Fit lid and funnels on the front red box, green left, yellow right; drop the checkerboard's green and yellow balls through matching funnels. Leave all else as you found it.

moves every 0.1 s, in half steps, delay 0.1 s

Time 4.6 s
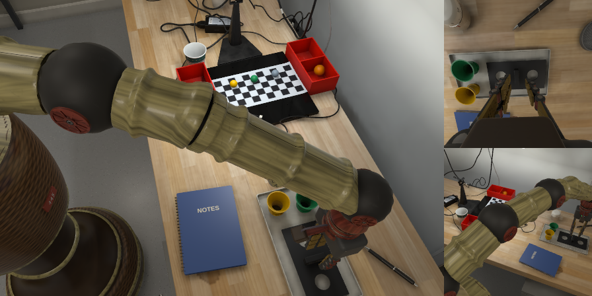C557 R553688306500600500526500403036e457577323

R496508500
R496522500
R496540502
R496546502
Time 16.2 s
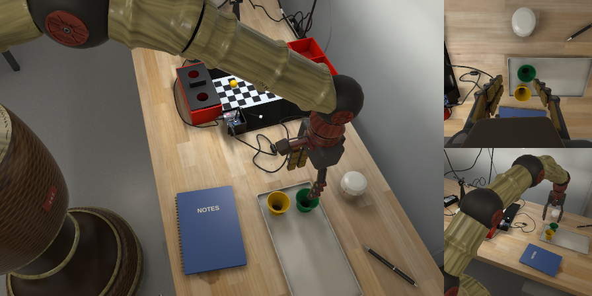C557 R548680347499600500531501405074e455564344

R507512486
R500506494
hold
hold
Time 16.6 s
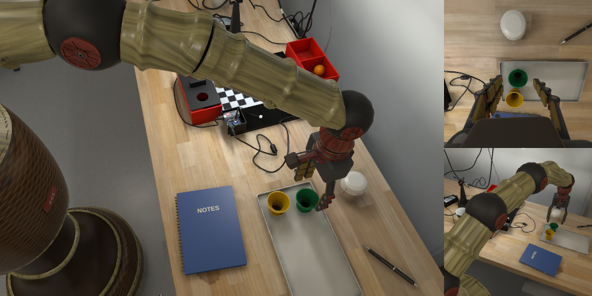C557 R553683341500600500531500405074e457569342

hold
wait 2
R496496500
hold
hold
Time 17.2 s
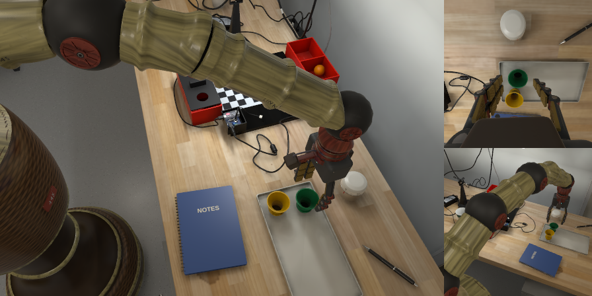C557 R552684341500600500531500405074e456569342

R496496498
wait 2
R496508498
R496520498
R496536496
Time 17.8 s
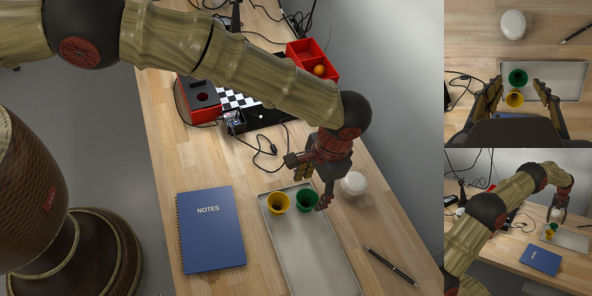C557 R552684342500600500531500405074e456569342

R498542496
R496536496
R496522498
R496506498
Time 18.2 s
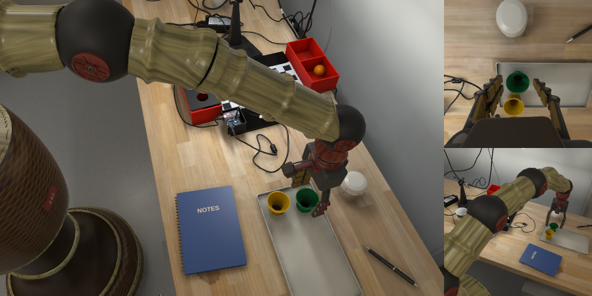C557 R552693341499600500531500405074e458575342

R496500498
hold
R498496498500500500479
hold
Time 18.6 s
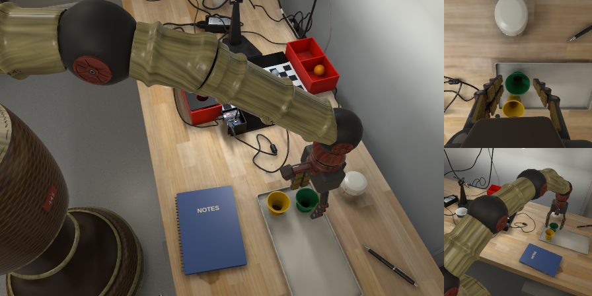C557 R552694341500600500531500405074e458576342

hold
hold
hold
hold
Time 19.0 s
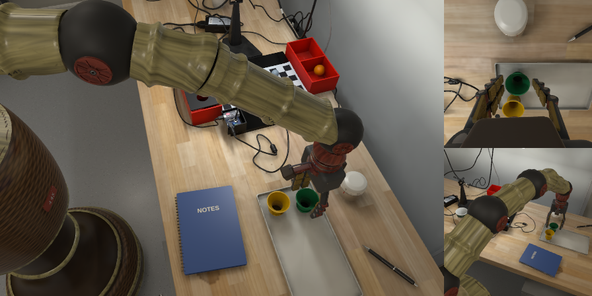C557 R552694341500600500531500405067e458576342

hold
R496496498502500500495
hold
hold
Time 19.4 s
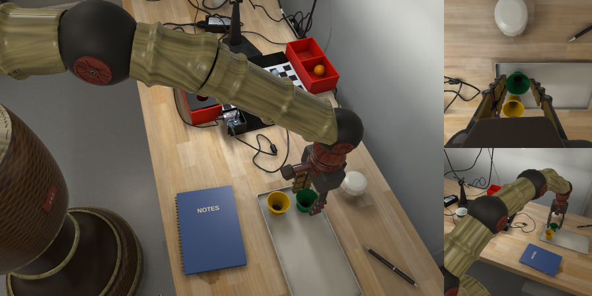C557 R552694341500600500531500405054e458576341

R498494500500500498508
R498484500
R498466498
R496440498500500500500
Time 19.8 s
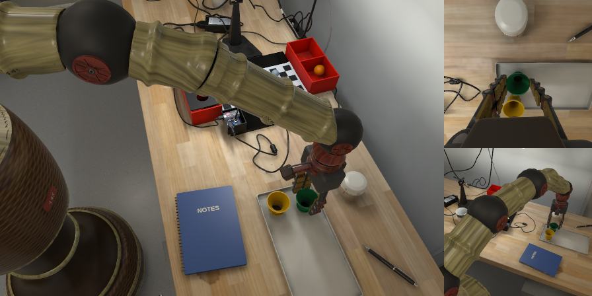C557 R552694341500600500531500405054e458575341

R492418502
R483404521
R468408539
R451432564
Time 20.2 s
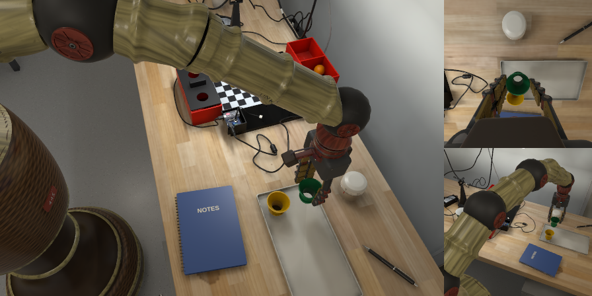C557 R551679343501600500531500405054e454563342

R439460581
R432484591
R432494591
R432498591
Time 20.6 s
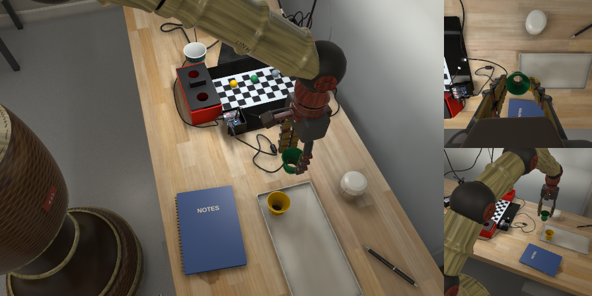C557 R540670358501600500531500405054e447548351

R430496591
R430494591
R430496591
R432498591
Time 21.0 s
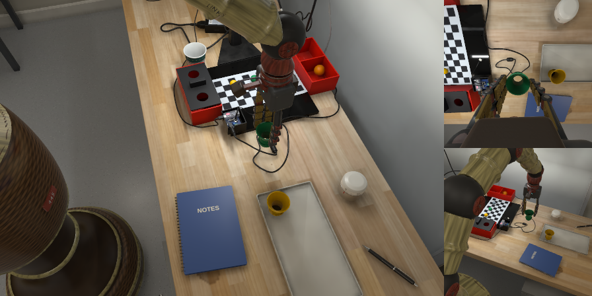C557 R527670375501600500531500405054e439540360

R432496591
R432496589
R430496589
R432496591
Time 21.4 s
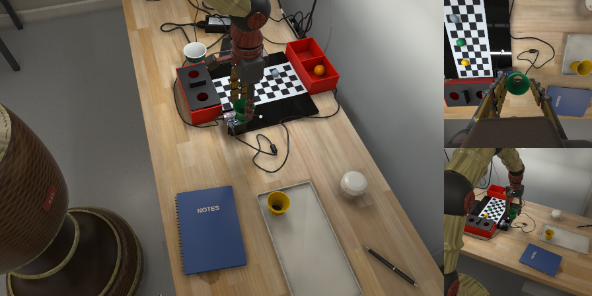C557 R512670397501600500531500405054e432535370

R432496591
R432496591
R432494591
R432494591
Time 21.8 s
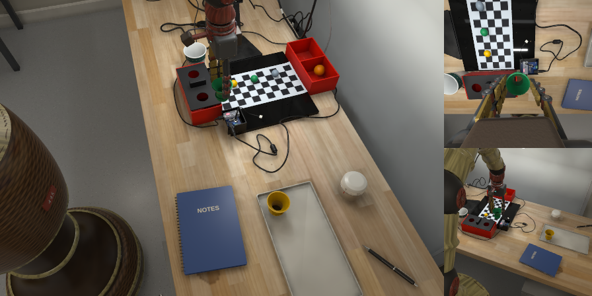C557 R498670416500600500531499405054e425532380

R430498589
R434498587
R439498581
R451502562
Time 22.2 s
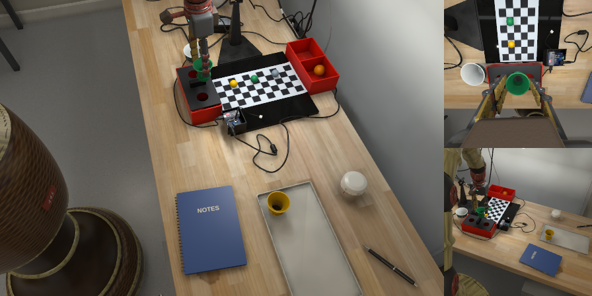C557 R484670436501600500531499405054e418531390

R466506542
R481508521
R492506508
R496504500
